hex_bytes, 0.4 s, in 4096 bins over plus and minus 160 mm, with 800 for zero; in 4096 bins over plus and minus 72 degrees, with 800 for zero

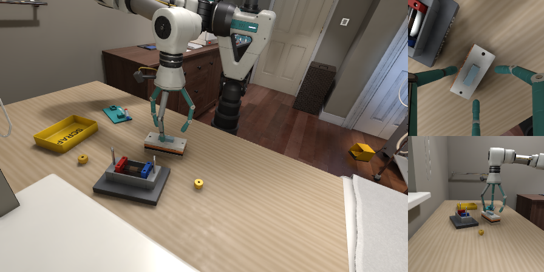R -64 361 550, 0 100 -1, 17 1 99, 84, tips 0 -48 200, 42 24 199, -42 24 199. Base. Camera 1214, 8 55 83, 99 -14 0

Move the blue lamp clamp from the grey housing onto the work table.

7DA5106598077FFB46B9B8008CD80175B7A08008A079F800800800800
